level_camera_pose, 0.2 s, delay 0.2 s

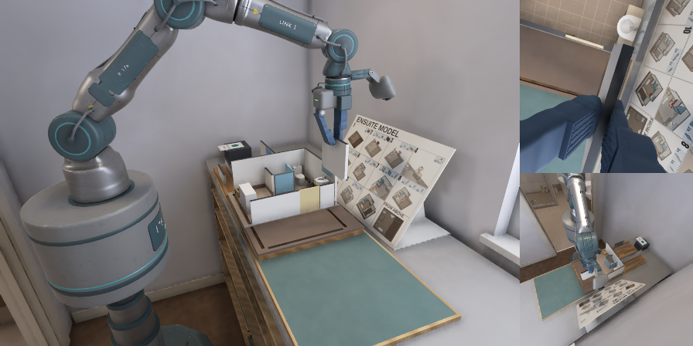R 188 290 824, 0 100 1, 95 -1 31, 7. Base. Camera 562, -3 41 91, 100 7 0
R547573456500600501595499531007 B500500500

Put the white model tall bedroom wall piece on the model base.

R549598452501600501595499531000
